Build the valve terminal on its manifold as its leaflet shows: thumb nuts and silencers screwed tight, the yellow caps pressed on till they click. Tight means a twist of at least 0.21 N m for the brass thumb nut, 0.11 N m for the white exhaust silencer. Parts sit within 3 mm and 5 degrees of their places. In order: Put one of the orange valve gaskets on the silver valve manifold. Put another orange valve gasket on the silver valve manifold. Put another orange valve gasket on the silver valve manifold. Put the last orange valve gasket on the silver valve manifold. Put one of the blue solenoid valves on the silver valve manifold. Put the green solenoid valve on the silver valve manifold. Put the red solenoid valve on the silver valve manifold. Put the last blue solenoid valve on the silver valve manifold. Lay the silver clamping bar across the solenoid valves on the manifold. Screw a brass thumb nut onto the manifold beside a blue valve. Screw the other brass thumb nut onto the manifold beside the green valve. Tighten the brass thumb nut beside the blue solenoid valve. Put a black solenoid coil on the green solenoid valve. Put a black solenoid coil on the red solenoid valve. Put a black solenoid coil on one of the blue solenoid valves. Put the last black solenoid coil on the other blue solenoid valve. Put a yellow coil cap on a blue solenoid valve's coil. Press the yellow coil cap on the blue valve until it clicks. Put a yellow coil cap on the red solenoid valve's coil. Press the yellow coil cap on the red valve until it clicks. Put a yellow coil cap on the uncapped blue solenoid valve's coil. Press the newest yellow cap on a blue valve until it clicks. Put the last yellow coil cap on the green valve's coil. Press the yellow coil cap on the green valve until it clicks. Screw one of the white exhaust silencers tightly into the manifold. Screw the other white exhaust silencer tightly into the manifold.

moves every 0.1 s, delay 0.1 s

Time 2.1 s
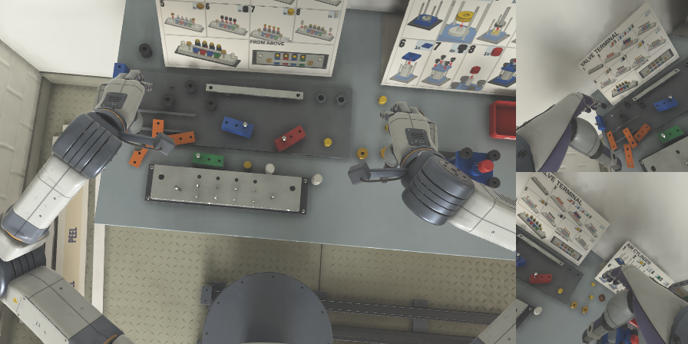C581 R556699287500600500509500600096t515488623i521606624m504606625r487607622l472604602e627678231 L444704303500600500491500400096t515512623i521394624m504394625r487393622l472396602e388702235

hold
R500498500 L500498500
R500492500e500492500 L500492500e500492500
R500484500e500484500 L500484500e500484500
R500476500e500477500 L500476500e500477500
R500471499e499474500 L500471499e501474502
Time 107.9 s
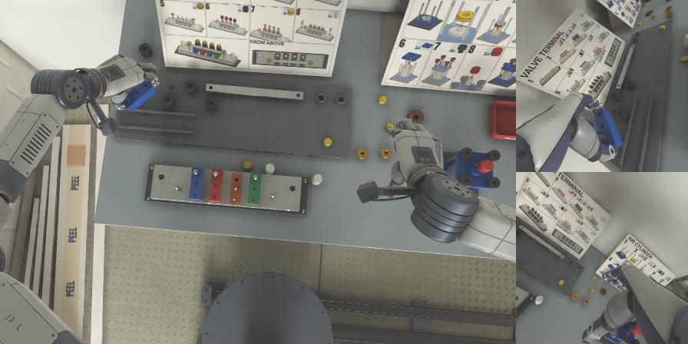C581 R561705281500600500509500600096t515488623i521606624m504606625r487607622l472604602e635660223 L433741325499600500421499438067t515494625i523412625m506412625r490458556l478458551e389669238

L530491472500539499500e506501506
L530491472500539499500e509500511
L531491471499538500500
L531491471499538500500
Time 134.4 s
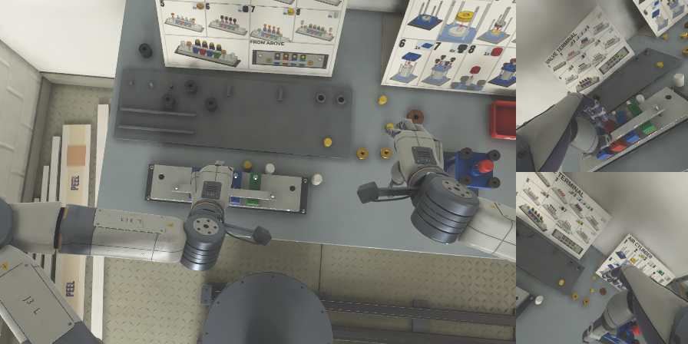C581 R561705281500600500509500600096t515488623i521606624m504606625r487607622l472604602e635659223 L480735272499600506490505401023t515472624i524435625m506435625r490459560l478460555e398663248

hold
L500500500r500500502
Lr500500502l500500502
hold
Lt500502501i500497501m500501499
Lt500512502i499485503m499512491
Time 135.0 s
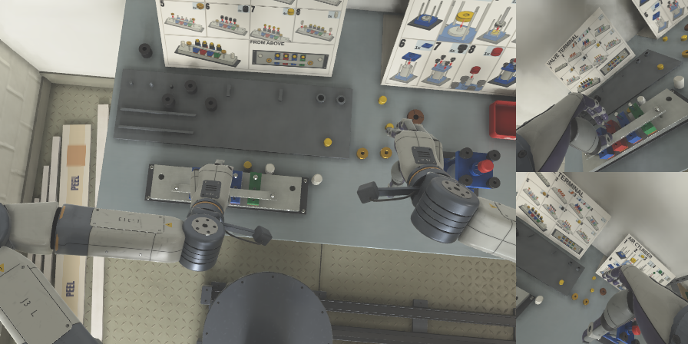C581 R561705281500600500509500600096t515488623i521606624m504606625r487607622l472604602e635659223 L480733272499600505490505401023t515472624i524434625m506434625r490461565l479461559e398662247

Lt500526502i496472502m499521473r500499500
Lt500534499i496467499m500520458
Lt500529497i493475496m501508463r500499501
Lm501502480
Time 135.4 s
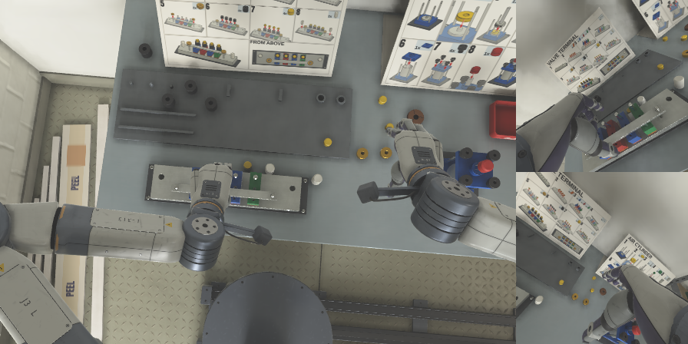C581 R561705281500600500509500600096t515488623i521606624m504606625r487607622l472604602e635659223 L480733272499600505490505401056t515501626i520403627m506457590r490460565l479461559e398662247

Li496495498m500501492
Lm500501495
hold
Lt500496501i500502501
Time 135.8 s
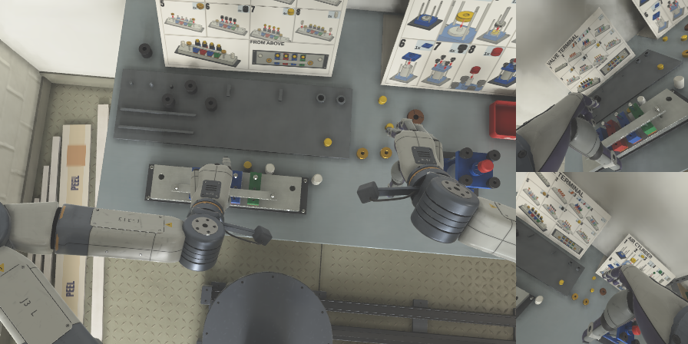C581 R561705281500600500509500600096t515488623i521606624m504606625r487607622l472604602e635659223 L480733272499600505490505401072t515512623i515394624m506457576r490460566l479461559e398662247

R501495500 L502495501t500484502i500512502
R502488499 L506489502500501501500t500484501
R511483496500498500500 L521488506500502501500t500488500i500514500e519490516
R523485491500496500500 L538492511499503500500t500491500i500511500e536493526
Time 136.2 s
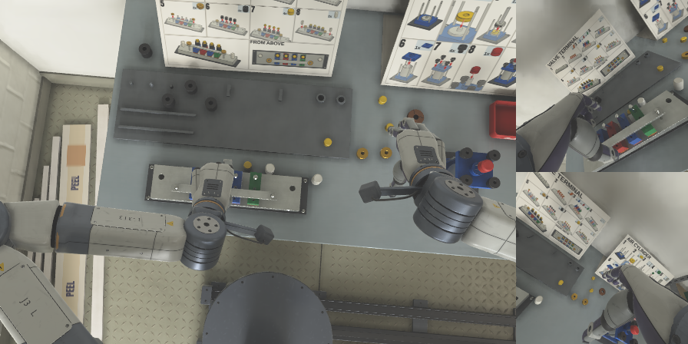C581 R561702281500600500509500600096t515488623i521606624m504606625r487607622l472604602e636659222 L481731273498600505490505401051t515497625i515406626m506456574r490460566l479461559e398661248

R539494485500494500500e527500454 L554500515499505500500t500487500i500511500e549498533
R551505481500492500500 L561506517499505500500t500486500i500512500e555502533
R557510478500490500500e529508428 L563510518499506500500t500489500i500511500
R558513476500490500500e523512424 L562513517499506500500t500499500i500503500
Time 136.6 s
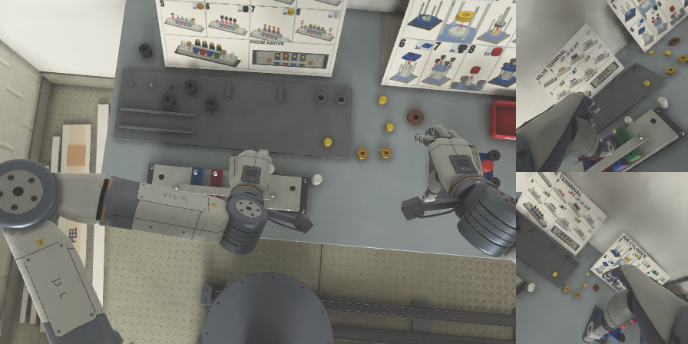C581 R576701275500600500500500600096t515488623i521606624m504606625r487607622l472604602e644658207 L501731279498600504484504401030t515484625i515420626m506456574r490460566l479461559e415659259

R557513477500490500500e516511425 L561514517499506500500i500501500
R557511478500491500500 L562512519499505499500t500502500i500501500
R555513479500491500500 L561512519499505499500t501491498i501511498m500500498r500500498l500499499e554509510
R552515480500491500500 L561512518499505499500t500499500i500501500m500500499r500501500l500499500e554511506
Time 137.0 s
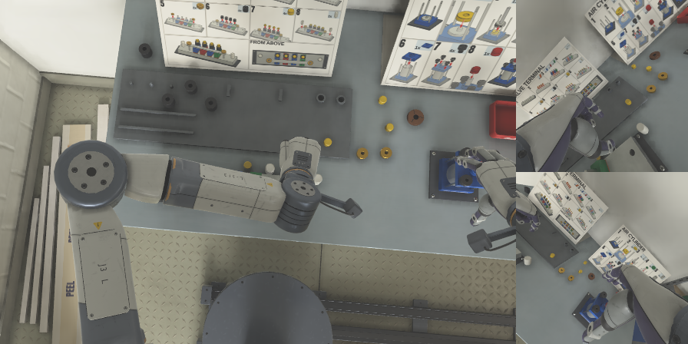C581 R598706267500600500487500599096t515488623i521606624m504606625r487607622l472604602e651662179 L525736286499600502477502403029t515484625i515424626m506457574r490460566l479461559e437664267

R539516485500493500500 L561513518499506500500t500490499i500509499m500500499r500500499l500500499e554510503
R523517491500496500500e498500479 L560514517499506500500t499501501i499497501m500500501r500500501l500500501e554514499
R508513497 L555520517500505499500e551519495
R502506500 L549526516500504499500t500503500e545526491
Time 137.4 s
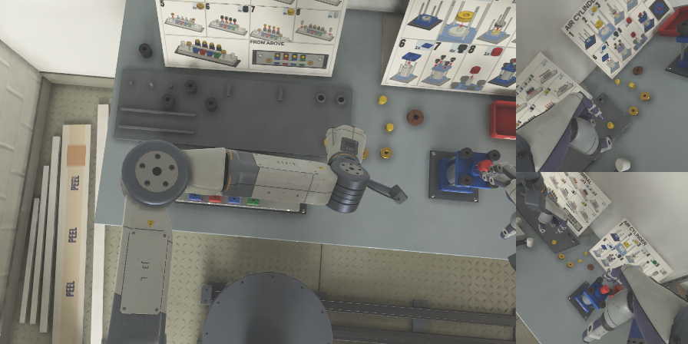C581 R612712261500600500479500598096t515488623i521606624m504606625r487607622l472604602e651663163 L549741292498600500469500405019t515477624i515429625m506457573r490460566l478461559e458668269

L536537512500503499500i500499500e534538489
L524542507500503499500e521548487
R500500500 L512540504e509547487
L504531502e503539488
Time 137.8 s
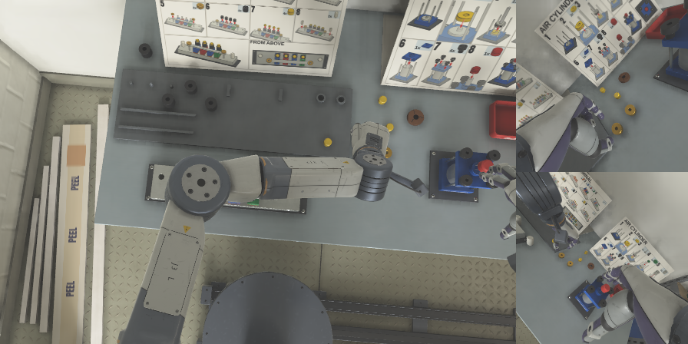C581 R612713261500600500479500598096t515488623i521606624m504606625r487607622l472604602e651662162 L562754296499600499465499406023t515479624i515427625m506457574r490460566l478461560e473681265

L499520502e500525492
Le499512496
hold
hold
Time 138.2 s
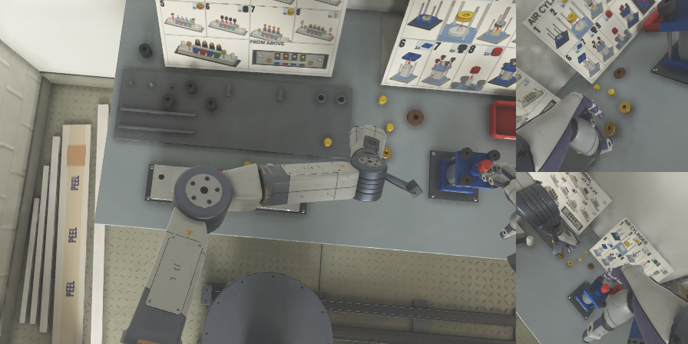C581 R612713261500600500479500598096t515488623i521606624m504606625r487607622l472604602e651662162 L562761297500600500465500406023t515479624i515427625m506457574r490460566l478461560e474691261

hold
L500506500
L500512500e501512495
L500515500e500517493
L500513501t500494500i500506500e501516493
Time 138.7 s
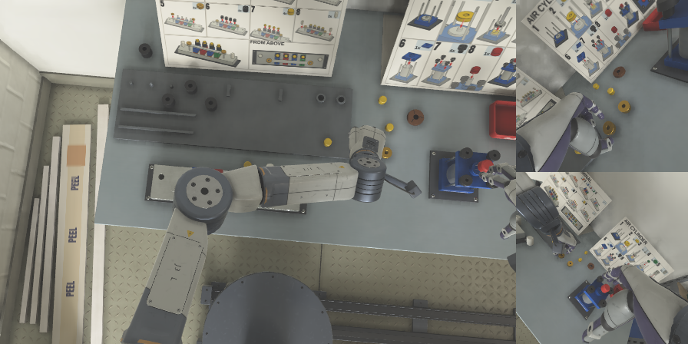C581 R612713261500600500479500598096t515488623i521606624m504606625r487607622l472604602e651662162 L562763297500600500465500406023t515479624i515427625m506457574r490460566l478461560e474693261

L500508500t500488500i500512500e501511495
L500504500i500512500e500509496
Lt500498500i500503499
Lt501495498i501506497m500500498r500500498l501500498
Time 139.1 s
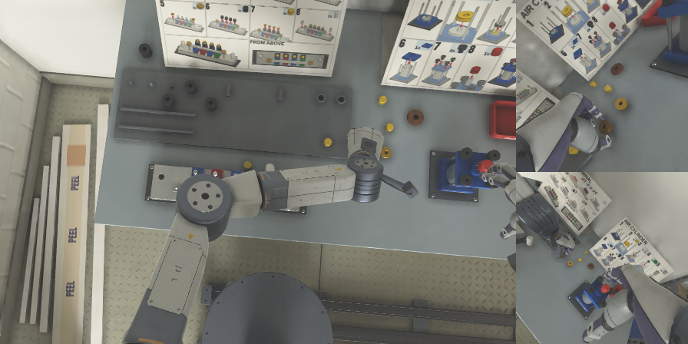C581 R612713261500600500479500598096t515488623i521606624m504606625r487607622l472604602e651662162 L562767297500600500465500406013t515473625i515434626m506457574r490460566l478461560e474698258

Lt501490497i502511496m500500497r500500497
Lt501489497l501500497
Lt501488497i501511497m500500497r500500497l501500497
Li501511497m500500497r500500497
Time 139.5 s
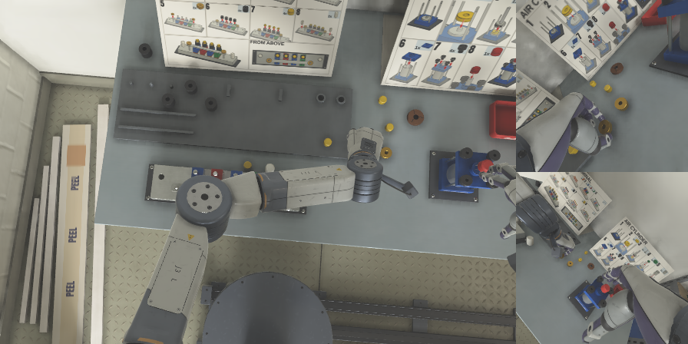C581 R612713261500600500479500598096t515488623i521606624m504606625r487607622l472604602e651662162 L562767297500600500465500406012t515472624i516435625m506456571r490460564l479461558e474699258

Lm500500497r500500497l500500498
Lm500500497r500500497l500500498
hold
L500496500m500500497r500499497l500499498
L500487500e496504499
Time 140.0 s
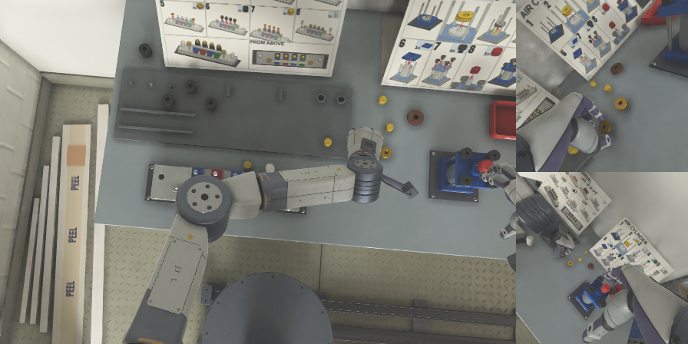C581 R612713261500600500479500598096t515488623i521606624m504606625r487607622l472604602e651662162 L562767297500600500465500406012t515472624i515435625m506456567r490460560l479461554e474699258

L495473499500499500500m500500497r500499498l500499498e489501502
L486459497e480492508
L472453495500498500500m500499498r499499498l500499499e468483514
L457459492500497500500e455484513
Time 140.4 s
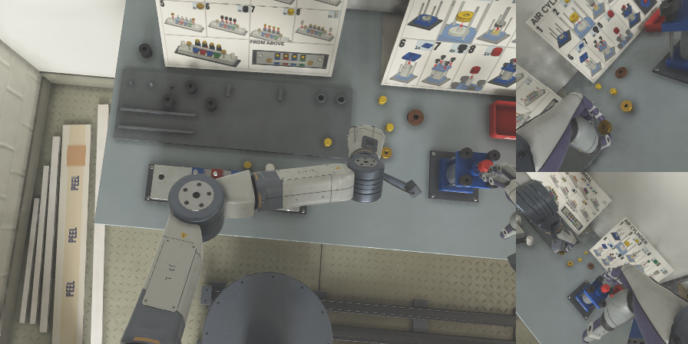C581 R612713262500600500479500598096t515488623i521606624m504606625r487607622l472604602e651662162 L560758296500600500466500406012t515472624i515435625m506456564r490459557l479459552e470698259

L444471490499496501500e446489509
L438480488499496501500r500498499l500499499e441493503
L435485487499496501500e439495498
L435487487499495500500e439494494
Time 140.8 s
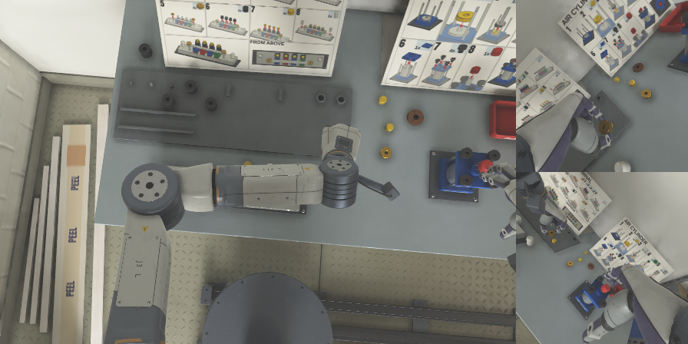C581 R612713261500600500479500598096t515488623i521606624m504606625r487607622l472604602e651662162 L542745293500600500470500405012t515472624i515435625m506455563r490458556l478458551e450693263

L434488487499495500500e439492490
L434488487499495500500e439491485
L434488487499496501500e439488481
L434488487499496501500e440487476
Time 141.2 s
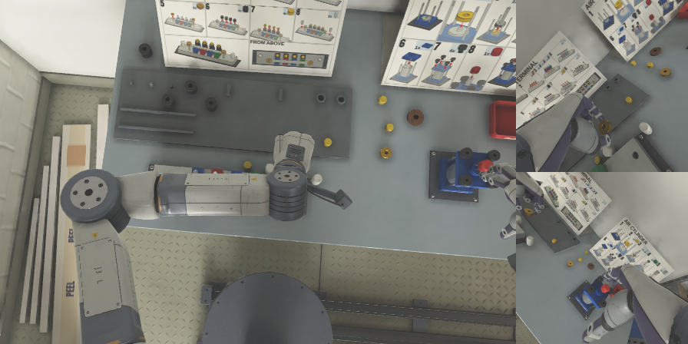C581 R612713261500600500479500598096t515488623i521606624m504606625r487607622l472604602e651662162 L517740288500600500476500403012t515472624i515435625m506455563r490457555l478458551e427691259

L435487487499496501500e442485472
L435488487499495501500e443483467
L435487487499495501500
L436487487499495500500
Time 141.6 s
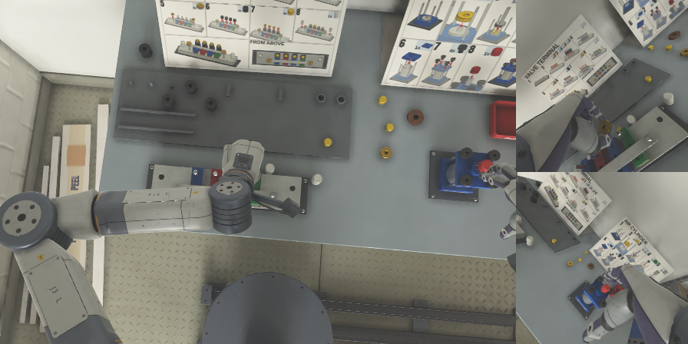C581 R612713261500600500479500598096t515488623i521606624m504606625r487607622l472604602e651662162 L492735283499600499482499402012t515472624i515435625m506455563r490457555l478458551e404686248

L435489487499496500500
L436492487499496500500
L443502488499496501500
L453516490
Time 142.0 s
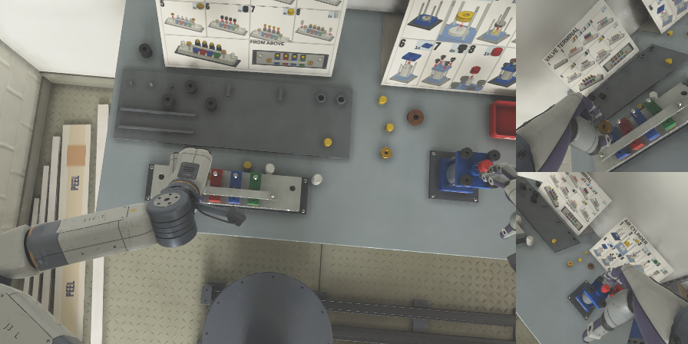C581 R612713261500600500479500598096t515488623i521606624m504606625r487607622l472604602e651662162 L467731278500600499487499401012t515472624i515435625m506455563r490457555l478458551e384678229

L468526494500498500500
L482527497500498500500
L494520499
hold
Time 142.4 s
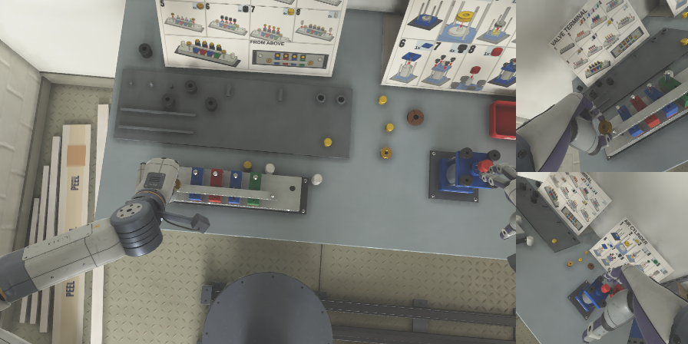C581 R612713261500600500479500598096t515488623i521606624m504606625r487607622l472604602e651662162 L453738275499600498491498400012t515472624i515435625m506455563r490457555l478458551e376675215

hold
L500500500
hold
hold
hold
